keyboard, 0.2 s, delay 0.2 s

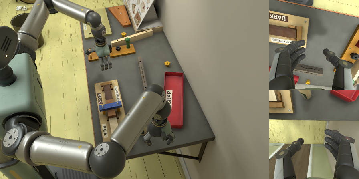R 58 972 534, -1 100 1, 95 1 30, 60, tips 0 -39 145, 23 38 147, 0 38 147, -23 38 147. L -222 1007 1065, 0 100 -2, -30 2 95, 50, tips 0 35 145, 23 -33 146, 0 -33 147, -23 -33 146. Base. Camera 1132, -4 76 65, 100 5 0

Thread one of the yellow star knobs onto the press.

L> a9 w53 q1
